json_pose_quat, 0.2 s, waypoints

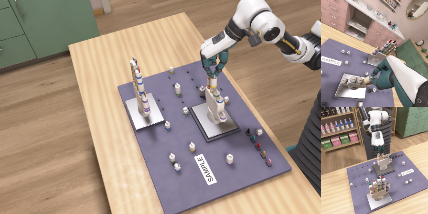R 513 -258 1073, 5 6 -100, 90 -43 2, 0, tips 12 38 124, 17 52 125, 7 45 63, -10 43 56, -22 42 51. Base. Camera 952 329 1783, -25 -60 -76, -87 48 -9
{"arm": {"position": [0.513, -0.258, 1.073], "rotation": [0.013, -0.846, -0.532, -0.036], "gripper": 0.000, "thumb": [0.012, 0.038, 0.124], "index": [0.017, 0.052, 0.125], "middle": [0.007, 0.045, 0.063], "ring": [-0.010, 0.043, 0.056], "little": [-0.022, 0.042, 0.051]}, "base": [0.000, 0.000, 0.000]}

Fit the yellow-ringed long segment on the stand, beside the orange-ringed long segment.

{"arm": {"position": [0.513, -0.258, 1.068], "rotation": [0.012, -0.836, -0.548, -0.034], "thumb": [0.018, 0.063, 0.113], "index": [0.021, 0.030, 0.114], "little": [-0.021, 0.041, 0.052]}}
